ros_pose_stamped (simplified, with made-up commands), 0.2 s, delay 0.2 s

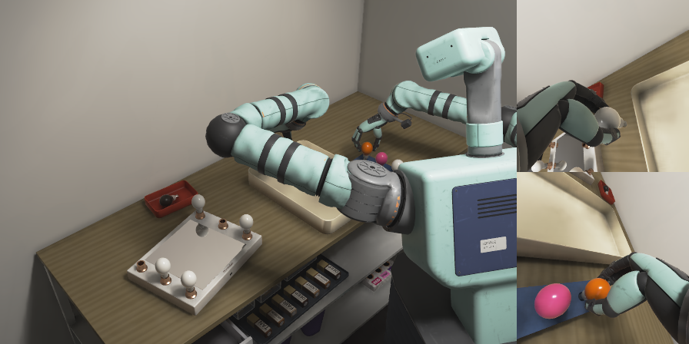R 689 27 69, 0 0 -100, 25 97 0, 28, tips 13 19 105, 18 60 105, 3 59 105. L 570 330 182, 0 0 -100, -52 -85 0, 29, tips 12 -18 104, 17 -60 105, 3 -60 105. Base. Camera -621 551 995, 80 -11 -59, -17 -99 -4
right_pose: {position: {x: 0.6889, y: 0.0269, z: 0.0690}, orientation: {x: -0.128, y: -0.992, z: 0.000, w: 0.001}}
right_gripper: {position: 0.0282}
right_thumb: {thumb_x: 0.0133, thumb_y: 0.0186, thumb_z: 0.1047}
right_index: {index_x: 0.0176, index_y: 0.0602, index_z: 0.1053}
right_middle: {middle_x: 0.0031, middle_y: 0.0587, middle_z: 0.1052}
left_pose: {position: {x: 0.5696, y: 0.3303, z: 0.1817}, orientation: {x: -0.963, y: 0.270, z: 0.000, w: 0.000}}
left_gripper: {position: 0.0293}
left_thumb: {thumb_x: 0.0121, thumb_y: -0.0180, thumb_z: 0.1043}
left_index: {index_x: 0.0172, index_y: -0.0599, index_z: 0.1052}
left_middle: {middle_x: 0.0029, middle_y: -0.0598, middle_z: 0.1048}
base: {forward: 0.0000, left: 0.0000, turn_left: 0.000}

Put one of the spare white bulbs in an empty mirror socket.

right_pose: {position: {x: 0.6890, y: 0.0274, z: 0.0569}, orientation: {x: -0.128, y: -0.992, z: 0.001, w: 0.001}}
right_gripper: {position: 0.0134}
right_thumb: {thumb_x: 0.0141, thumb_y: 0.0305, thumb_z: 0.1015}
right_index: {index_x: 0.0177, index_y: 0.0507, index_z: 0.1033}
right_middle: {middle_x: 0.0033, middle_y: 0.0564, middle_z: 0.1046}
left_pose: {position: {x: 0.5696, y: 0.3304, z: 0.1816}, orientation: {x: -0.963, y: 0.270, z: 0.000, w: 0.000}}
left_gripper: {position: 0.0147}
left_thumb: {thumb_x: 0.0128, thumb_y: -0.0301, thumb_z: 0.1020}
left_index: {index_x: 0.0174, index_y: -0.0514, index_z: 0.1034}
left_middle: {middle_x: 0.0031, middle_y: -0.0567, middle_z: 0.1040}
